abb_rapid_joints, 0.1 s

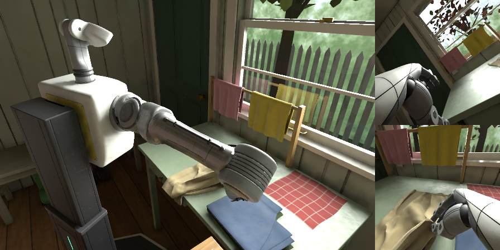R joints -37 87 -20 119 -51 -14 168, 371 -411 901, 23 53 -82, 91 -41 0, 1, tips 17 43 134, 25 60 136, 6 61 135, -11 55 132. L joints 14 57 -111 132 -86 -90 106, 264 157 932, 68 -17 -71, -69 17 -71, 79, tips 11 -4 134, 25 -98 135, 7 -99 135, -11 -99 132. Torso joints 797. Base. Camera -407 -726 1598, 74 49 -46, 54 -84 -2
T_ROB_R: MoveAbsJ [-37.4,86.8,-19.9,119.1,-50.9,-14.3,168.5], vmax, fine, tool0;
T_ROB_R: g_MoveTo 1.2;
T_ROB_R: Set_thumb [17.3,43.0,134.4];
T_ROB_R: Set_index [25.1,59.7,135.6];
T_ROB_R: Set_middle [6.4,60.9,135.3];
T_ROB_R: Set_ring [-11.1,55.5,131.7];
T_ROB_L: MoveAbsJ [13.8,56.9,-110.8,132.5,-86.2,-90.4,105.9], vmax, fine, tool0;
T_ROB_L: g_MoveTo 78.5;
T_ROB_L: Set_thumb [10.9,-3.7,134.0];
T_ROB_L: Set_index [24.6,-98.3,135.3];
T_ROB_L: Set_middle [6.7,-98.5,135.1];
T_ROB_L: Set_ring [-11.5,-98.8,131.7];
Set_torso [796.9];
Set_base [0.0,0.0,0.0];

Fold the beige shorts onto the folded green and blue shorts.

T_ROB_R: MoveAbsJ [-39.1,85.6,-17.6,118.7,-50.7,-13.0,167.5], vmax, fine, tool0;
T_ROB_R: g_MoveTo 0.0;
T_ROB_R: Set_thumb [17.5,45.3,133.7];
T_ROB_R: Set_index [24.9,58.5,135.2];
T_ROB_R: Set_middle [6.4,60.2,134.5];
T_ROB_R: Set_ring [-11.1,54.7,131.7];
T_ROB_L: MoveAbsJ [13.8,56.8,-110.8,132.2,-86.2,-90.4,106.1], vmax, fine, tool0;
T_ROB_L: g_MoveTo 78.9;
T_ROB_L: Set_thumb [11.2,-3.4,134.0];
T_ROB_L: Set_index [24.6,-98.4,135.3];
T_ROB_L: Set_middle [6.7,-99.2,135.1];
T_ROB_L: Set_ring [-11.4,-98.1,131.7];
Set_torso [798.3];
Set_base [0.1,0.0,0.0];
